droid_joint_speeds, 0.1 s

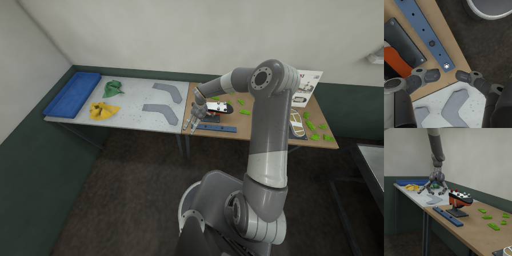R joints -17 52 32 97 -51 50 -112, 490 377 134, 0 0 -100, -98 22 0, 28, tips 0 -27 158, 30 125 157, 0 24 160, -30 125 157. Torso joints 882. Camera -1 186 935, 44 23 -87, 45 -89 0

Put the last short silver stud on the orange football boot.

[-0.23, 0.51, -0.13, -0.42, -0.12, -0.08, -0.01, 0.82, 0.000, 0.000, 0.000, 0.000, 0.000, 0.000, 0.000, 0.000, 0.000, 0.000, 0.000, 0.000, 0.000]
